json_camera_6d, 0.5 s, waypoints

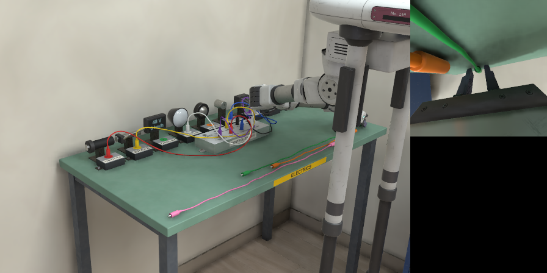R 663 -57 2121, 59 33 73, -68 -28 68, 26. Base. Camera 732, 1 -93 -37
{"arm": {"position": [0.663, -0.057, 2.121], "rotation": [-0.430, 0.901, -0.063, -0.682, -0.279, 0.676], "gripper": 0.026}, "base": [0.000, 0.000, 0.000]}

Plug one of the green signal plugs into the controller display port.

{"arm": {"position": [0.663, -0.055, 2.122], "rotation": [-0.435, 0.898, -0.069, -0.682, -0.279, 0.676], "gripper": 0.000}, "base": [0.000, 0.000, 0.000]}
